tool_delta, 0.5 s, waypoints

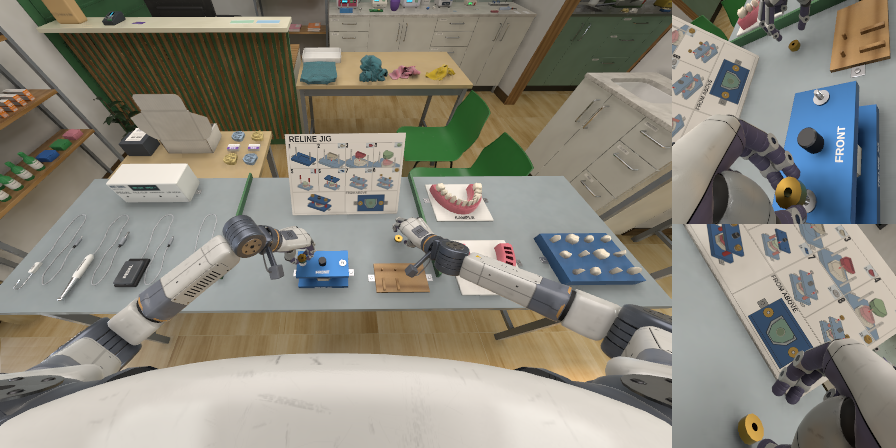R 230 657 423, 0 90 43, -51 -37 78, 39, tips 15 20 124, 23 73 125, 6 74 125, -10 40 66, -21 39 60. L -102 600 307, 0 100 0, -82 0 -58, 19, tips 15 -29 124, 24 -64 126, 6 -63 125, -10 -43 56, -22 -42 51. Base. Head 0 54. Camera 712, 0 81 58, 100 0 0

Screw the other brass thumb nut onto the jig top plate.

R500500530540523500494t500505500i500496500m500496500r500500501l500500500 L500501509500500500485t502483494i498510497m500508496r500500500l500500500 B500500500
